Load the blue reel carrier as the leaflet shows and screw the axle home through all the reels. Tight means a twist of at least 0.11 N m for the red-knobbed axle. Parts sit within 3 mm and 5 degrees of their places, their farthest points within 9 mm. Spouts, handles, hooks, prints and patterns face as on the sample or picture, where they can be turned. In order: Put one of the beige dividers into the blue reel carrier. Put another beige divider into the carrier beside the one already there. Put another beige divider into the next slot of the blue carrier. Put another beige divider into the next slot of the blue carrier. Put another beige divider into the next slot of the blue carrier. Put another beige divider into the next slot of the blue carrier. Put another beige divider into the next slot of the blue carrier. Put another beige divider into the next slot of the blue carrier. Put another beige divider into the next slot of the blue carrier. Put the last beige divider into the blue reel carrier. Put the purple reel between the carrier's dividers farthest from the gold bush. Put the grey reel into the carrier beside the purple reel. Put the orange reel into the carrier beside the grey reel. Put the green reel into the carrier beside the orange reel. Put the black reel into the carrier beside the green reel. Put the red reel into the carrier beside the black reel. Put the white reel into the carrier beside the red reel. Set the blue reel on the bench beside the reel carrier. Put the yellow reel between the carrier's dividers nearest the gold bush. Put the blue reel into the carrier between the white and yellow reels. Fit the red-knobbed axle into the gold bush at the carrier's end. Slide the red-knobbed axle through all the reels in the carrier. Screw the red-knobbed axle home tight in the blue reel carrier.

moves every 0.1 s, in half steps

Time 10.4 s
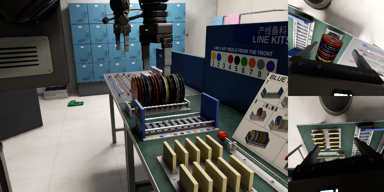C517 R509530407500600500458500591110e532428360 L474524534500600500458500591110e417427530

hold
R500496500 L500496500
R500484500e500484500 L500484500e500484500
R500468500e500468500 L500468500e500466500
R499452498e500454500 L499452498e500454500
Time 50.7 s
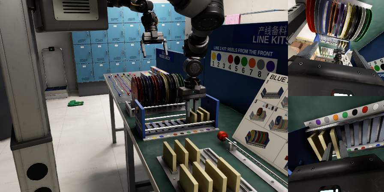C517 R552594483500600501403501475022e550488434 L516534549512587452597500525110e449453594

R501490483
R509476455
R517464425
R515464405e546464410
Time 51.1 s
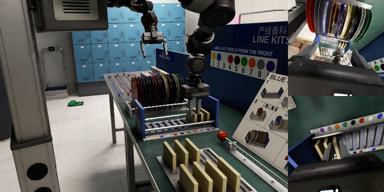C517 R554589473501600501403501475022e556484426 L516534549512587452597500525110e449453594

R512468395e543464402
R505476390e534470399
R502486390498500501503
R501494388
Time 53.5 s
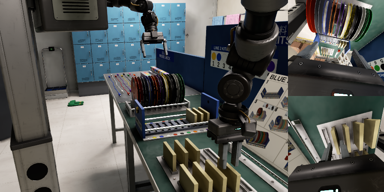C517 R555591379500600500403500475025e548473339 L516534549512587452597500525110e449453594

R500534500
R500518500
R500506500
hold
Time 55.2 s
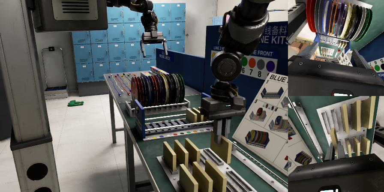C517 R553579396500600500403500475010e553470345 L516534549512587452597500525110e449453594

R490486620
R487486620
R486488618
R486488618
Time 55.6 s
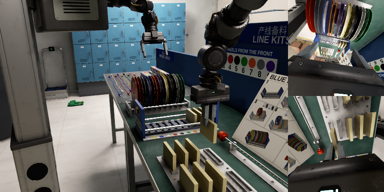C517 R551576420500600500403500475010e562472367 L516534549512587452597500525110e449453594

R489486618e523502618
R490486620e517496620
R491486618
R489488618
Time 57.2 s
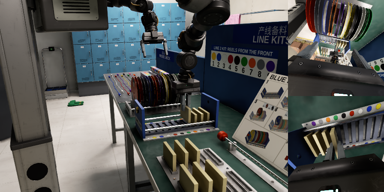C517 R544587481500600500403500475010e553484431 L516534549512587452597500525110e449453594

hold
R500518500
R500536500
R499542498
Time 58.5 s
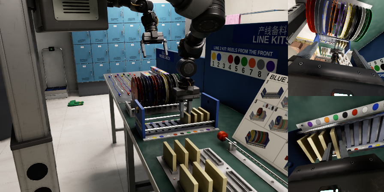C517 R544594482500600500403500475022e551489432 L516534549512587452597500525110e449453594

R504484468
R510468436e538470440
R511460409e547460414
R506462394
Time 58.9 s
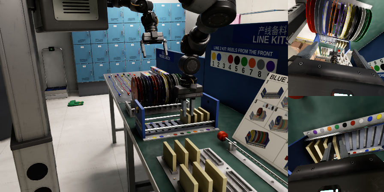C517 R546589471500600500403500475022e557484422 L516534549512587451597500525110e449453594

R495472388
R488482386500500500503
R480490388
R477494388
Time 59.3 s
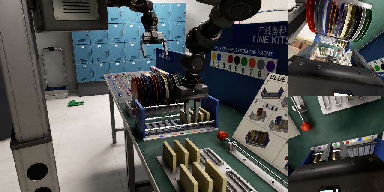C517 R544585448501600501403501475025e563481401 L516534549512587452597500525110e449453594

R476498386498500501500e504492404
R476498386e500488402
R477498388
R478500389
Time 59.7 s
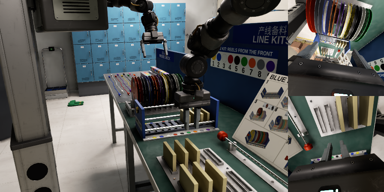C517 R540584426500600500403501475025e563479380 L516534549512587452597500525110e449453594

R483508401
R489512420
R495508454
R498504483
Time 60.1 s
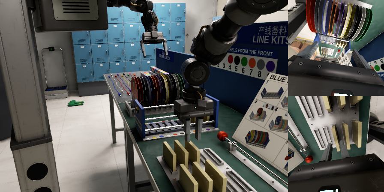C517 R537586410500600500403500475025e559479364 L516534549512587452597500525110e449453594

hold
hold
hold
R500520500
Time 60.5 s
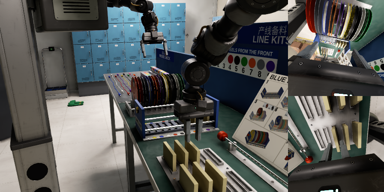C517 R537586409500600500403500475025e559479364 L516534549512587452597500525110e449453594

R500538500
R500544500
R500534500
R498518501e501506507
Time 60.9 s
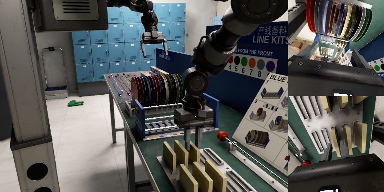C517 R537593409500600500403500475025e558484365 L516534549512587452597500525110e449453594

Re502500506
hold
R500500500500500500475
hold
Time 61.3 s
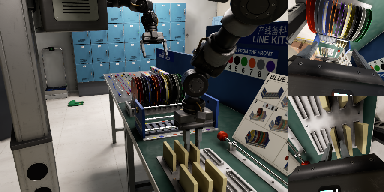C517 R537594410500600500403500475025e558484366 L516534549512587452597500525110e449453594

hold
hold
hold
hold
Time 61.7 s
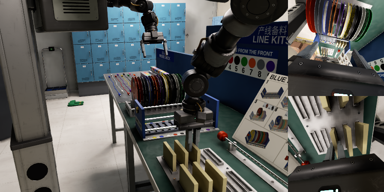C517 R537594410500600500403500475010e558484366 L516534549512587452597500525110e449453594

R500494500
R500466503
R501436510
R500426537
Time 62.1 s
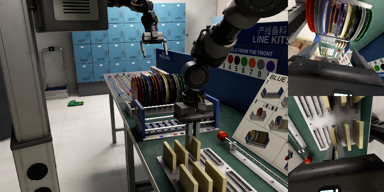C517 R537586411500600501403500475010e559481365 L516534549512587452597500525110e449453594

R499434567
R500454595e529476601
R499472606e523486615
R500482611e514492617
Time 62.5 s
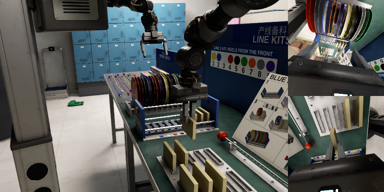C517 R537577429500600500403500475010e564476382 L516534549512587452597500525110e449453594

R499484609e508494607
R501482608e501492605
R499482606e495492602
R500480611e490492599
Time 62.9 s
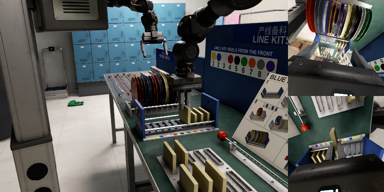C517 R537574451500600500403500475010e564474403 L516534549512587452597500525110e449453594

R500484611e484490598
R500486611
R501494605
R499524588
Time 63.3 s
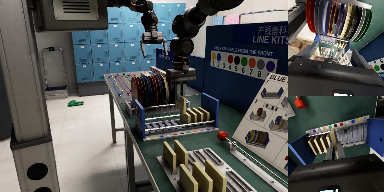C517 R537572473500600500403500475010e560473423 L516534549512587452597500525110e449453594

R499556567
R500574537
R502570514
R502546499
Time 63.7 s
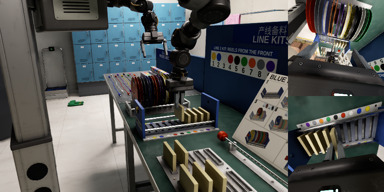C517 R537584480500600500403500475010e554482431 L516534549512587452597500525110e449453594

hold
R500502497
hold
hold
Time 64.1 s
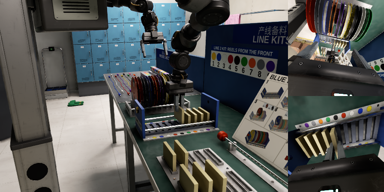C517 R537587480500600500403500475010e553484431 L516534549512587452597500525110e449453594

R500518500
R499536498e490518506
R499540498
R499530498
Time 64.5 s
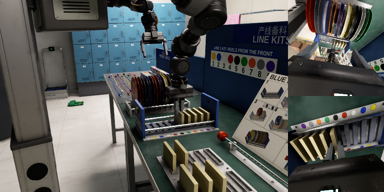C517 R537593480500600500403500475010e552487432 L516534549512587452597500525110e449453594

R499516498
hold
R500500500
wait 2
R500500500500500500512
hold
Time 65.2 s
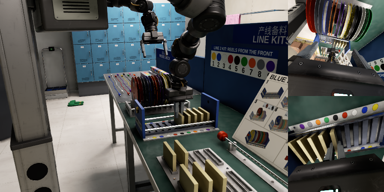C517 R537594480500600500403500475010e551488432 L516534549512587452597500525110e449453594

hold
hold
hold
hold
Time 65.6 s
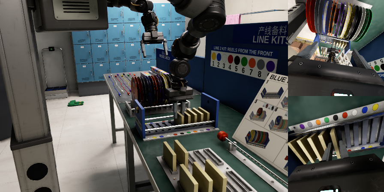C517 R537594480500600500403500475022e551488432 L516534549512587452597500525110e449453594

R503490485
R509476455
R515464426
R518462405
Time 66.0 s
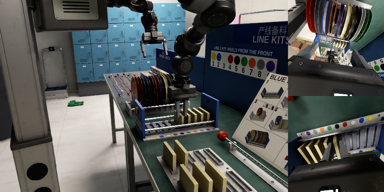C517 R538590472500600500403500475022e555485425 L516534550512587451597500525110e449453594

R515468395e541466407
R511478390
R505486390500500500503
R504492391
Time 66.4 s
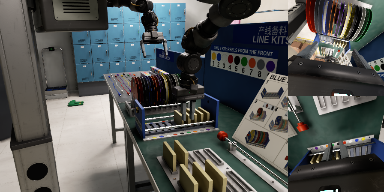C517 R541585448501600501403501475022e562480405 L516534549512587452597500525110e449453594

R502496390
R501498388e503488397
R503498387e498484393
R502498390e491484392
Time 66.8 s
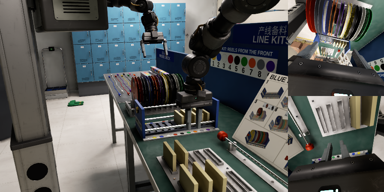C517 R542584426501600501403501475025e564478384 L516534549512587452597500525110e449453594

R501498388e484484387
R501498388e471494377
R502498390e460498374
R503500387
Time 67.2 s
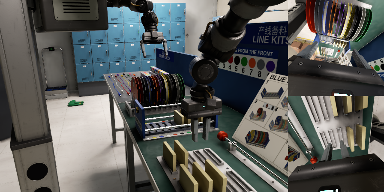C517 R542584404500600501403500475025e558476359 L516534549512587452597500525110e449453594

R505502387
R510504389
R512506397
R513508414
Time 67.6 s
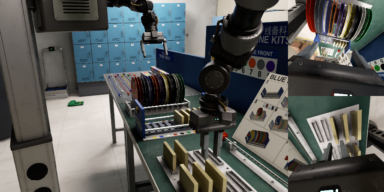C517 R544585382500600501403500475025e548472338 L516534549512587452597500525110e449453594

R511508440
R506504471
hold
hold
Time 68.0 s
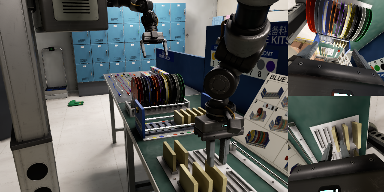C517 R546586376500600501403501475025e544471332 L516534549512587452597500525110e449453594

hold
R498520501
R498540501
R500546500
